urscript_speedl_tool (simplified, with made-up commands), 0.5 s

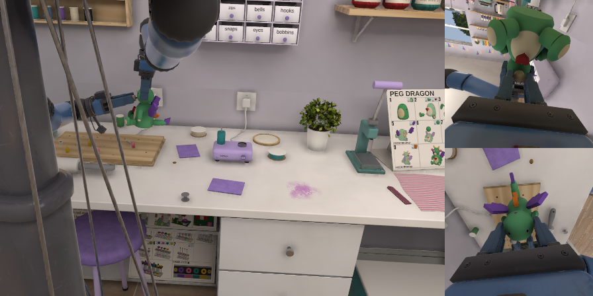R -259 388 1278, -14 99 -2, 7 -1 -100, 59. L -312 405 1275, 97 -24 7, -7 2 100, 26. Base. Camera 626, 1 42 91, 100 -4 0

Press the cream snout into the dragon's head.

right: speedl(in_tool([0.000, 0.000, 0.000, 0.00, 0.00, 0.00]), a=5)
right: rq_move(121)
left: speedl(in_tool([0.000, -0.001, 0.014, 0.00, 0.00, 0.00]), a=5)
left: rq_move(254)
set_base([0.000, 0.000, 0.000])
